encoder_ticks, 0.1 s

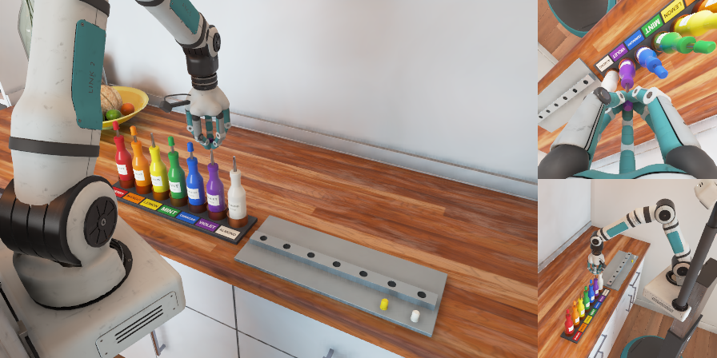R joints -32 23 107 0 50 13, 494 272 244, 0 0 -100, 95 33 0, 9, tips 0 -12 146, 12 -4 146, 8 11 146, -7 11 146, -11 -4 145. Torso joints 861. Base. Camera -40 -514 774, 56 60 -57, 73 -69 -1
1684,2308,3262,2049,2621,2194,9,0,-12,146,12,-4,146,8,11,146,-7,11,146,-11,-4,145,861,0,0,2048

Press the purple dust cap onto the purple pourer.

1684,2308,3263,2049,2619,2194,0,0,6,135,-11,3,130,-5,-9,130,5,-9,130,10,3,131,861,0,0,2048
